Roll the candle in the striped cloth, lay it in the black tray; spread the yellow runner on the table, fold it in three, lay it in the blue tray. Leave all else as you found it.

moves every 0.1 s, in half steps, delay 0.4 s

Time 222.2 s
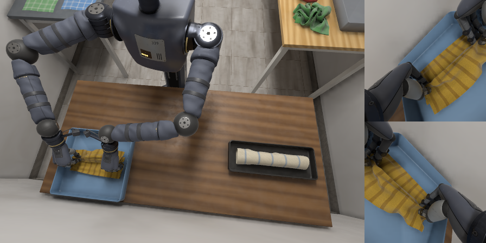C571 R368713272500600497508497400000t518533625i523549625m503548626r488547622l472549610e341635368 L414713268499600498526502596001t515465625i518448626m505450625r488453622l472451610e502655300

R498508501t500522492i497489495m502494497r500501500l500501500 L502510499t502477491i502514494m500505497r500499500l500499500
R498508504t499516496i498495498m501499498r499504500l500505500 L503508501499500498500t501485495i503508497m499501498r499496500l500496500
R499508506t498502499i499511501m501511500r500510500l499512500 L502508503t500500499i502494500m499491500r500488500l499488500
R499508506t497503499i499506500m500508499r500507500l500508500 L502506503t500499500i502493501m500495500r500493500
Rt497493499i498509498m501512498r500510500l499511500 L502506503t499509500i500489499m500488500r500485501l500485500
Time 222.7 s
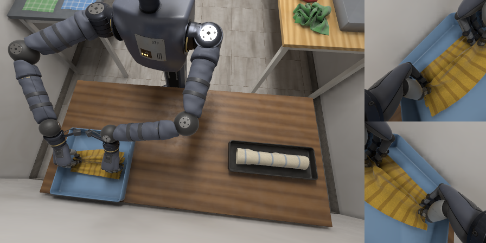C571 R368714271501600494508494400000t518533625i523549625m503548626r488547622l472549610e341636368 L414714267498600496526505596002t515465625i518448626m505450626r488453622l472451610e502655300

R500504504t498497500i498507499m500507499r500505500l501504500 L502502503t499505500i501495498m500494499r500495500l501496500
R499504506t498488500i499514499m500511500r500511500l501507500 L502502506t499513500i500489497m500489499r500493499l501493499
R500502504t498491501i500507501m500505501r500507500l501505500 Lt499509500i500496499m500497500l500498499
R500502504t499486500i501506501m500506501r500509500l501508500 L500502504t500513500i500494501m500495501r500492500l500492500
R499502506t499488500m500504500r500506500l500507499 L502502503t500512500i500496502m500496501r500492500l500493500
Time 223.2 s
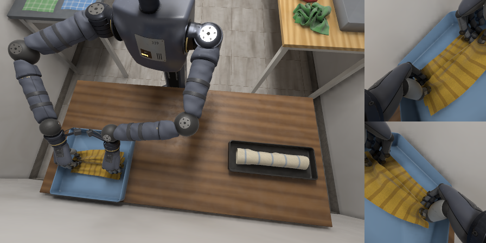C571 R367715272501600495508495400011t516534624i521559625m504560624r488558621l471562610e341636369 L415715268499600495526505596013t515466624i521438626m504438625r487439623l472435610e502656300

R499504506t500487500i500504500m500505500r500506500l500507499 L502502503t500512500i500496501m500495500r500493500l500493500
Rt500490500i500504500m500504500r500504500l500505500 L500502504t500510500i500496500m500495500r500495500l500495500
R498504504t500490500i500505500m500505500r500505500l500505500 L500502504t500508500i500496500m500496500r500496500l500496500
R499504506t500491500i500505500m500505500r500505500l500505500 L500504504t499508500i500495500m500495500r500495500l500495500
R499504506t499491500i500505500m500505500r500505500l500504500 L502504503i500496500m500496500r500496500
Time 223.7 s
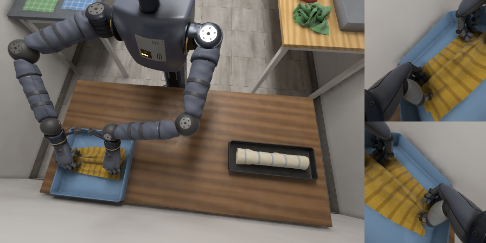C571 R367715274501600495508495400034t514521624i521570626m504570625r488570621l473572609e340636370 L415715269499600495526505596036t515480624i521429626m504430626r487429622l473427609e503656300

R499504506t499491500i500505500m500505500r500505500l500505500 L503504505t499507500i500495500m500495500r500495500l500495500
R498504504i500504500m500504500r500504500l500504500 L503504505i500496500m500496500r500496500
R498504504t499492500i500505500m500505500r500505500l500504500 L502504503t499506500i500495500m500495500r500495500l500496500
R498506504l500503500 L502504503t498505500l500497500
R499506506t498493500i500505500m500505500r500505500l501503500 L502504503t498507500i500495500m500495500r500495500l500495500
